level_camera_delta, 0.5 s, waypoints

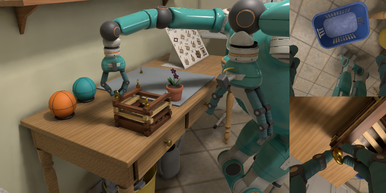R -130 366 933, 0 100 2, 97 0 24, 14, tips 0 -16 145, 12 14 146, -12 16 146. L 203 295 538, 0 100 0, -62 0 79, 126, tips 0 75 145, 12 -74 147, -12 -74 147. Base. Camera 514, -2 39 92, 100 5 0

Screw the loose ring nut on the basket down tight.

R506499499499636503486t500522490i500483494m500483493 L500500500 B500500500
